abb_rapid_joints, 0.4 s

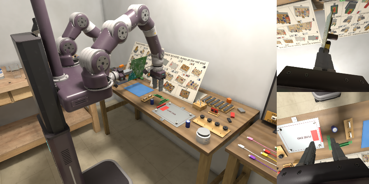R joints -10 52 6 96 -1 26 11, 484 -120 147, 0 -1 -100, 0 100 -1, 44. L joints -4 39 83 69 5 -101 -19, 481 183 180, 100 3 -1, -2 94 34, 1. Torso joints 802. Base. Camera -228 -893 678, 52 72 -47, 80 -60 -5
T_ROB_R: MoveAbsJ [-9.5,51.7,6.2,96.0,-1.0,26.2,10.7], vmax, fine, tool0;
T_ROB_R: g_MoveTo 44.1;
T_ROB_L: MoveAbsJ [-3.7,39.4,82.8,69.5,5.4,-101.3,-18.7], vmax, fine, tool0;
T_ROB_L: g_MoveTo 1.2;
Set_torso [802.3];
Set_base [0.0,0.0,0.0];

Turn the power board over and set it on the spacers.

T_ROB_R: MoveAbsJ [-9.5,51.6,6.2,96.1,-1.0,26.2,10.7], vmax, fine, tool0;
T_ROB_L: MoveAbsJ [-3.8,39.3,82.7,69.4,5.6,-101.4,-56.7], vmax, fine, tool0;
T_ROB_L: g_MoveTo 0.0;
Set_base [-0.1,0.1,0.0];
